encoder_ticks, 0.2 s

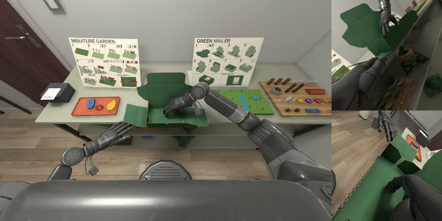R joints 46 32 -57 96 77 -68 -43, 415 -52 816, 1 1 -100, -1 100 1, 82, tips 15 -1 124, 23 94 126, 6 98 125, -10 41 65, -21 39 58. L joints -36 32 12 123 80 -42 -58, 276 244 774, 28 -26 -92, -68 63 -38, 29, tips 56 -104 74, 27 -144 96, 4 -152 103, -18 -145 97, -40 -123 85. Torso joints 303. Base. Head 0 55. Camera 74 1 1382, 55 0 -84, 0 -100 0
2569,2410,1399,3142,2925,1270,1556,82,15,-1,124,23,94,126,6,98,125,-10,41,65,-21,39,58,1635,2415,2184,3442,2956,1571,1386,29,56,-104,74,27,-144,96,4,-152,103,-18,-145,97,-40,-123,85,303,0,0,2048,2048,2674

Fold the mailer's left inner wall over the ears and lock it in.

2564,2407,1387,3133,2907,1270,1561,82,15,-1,124,23,96,125,6,95,125,-10,41,65,-21,39,58,1698,2495,2174,3411,3055,1493,1334,30,56,-104,74,27,-144,96,4,-153,102,-18,-145,97,-40,-123,84,303,0,0,2048,2048,2673
